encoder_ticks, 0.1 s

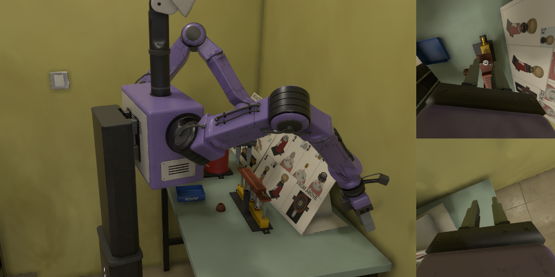R joints 143 48 4 105 77 36 58, 547 -434 132, 41 -16 -90, -37 -93 0, 30. L joints 141 7 35 118 125 46 104, 401 75 152, 0 0 -100, 82 -57 0, 29. Torso joints 839. Base. Camera -335 -1213 814, 39 85 -36, 91 -41 1
3680,2590,2090,3248,2928,2458,2711,30,3654,2129,2441,3392,3467,2568,3233,29,839,0,0,2048

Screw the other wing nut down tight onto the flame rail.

3680,2590,2090,3247,2928,2458,2711,30,3687,2071,2406,3391,3581,2522,3554,29,840,0,0,2048
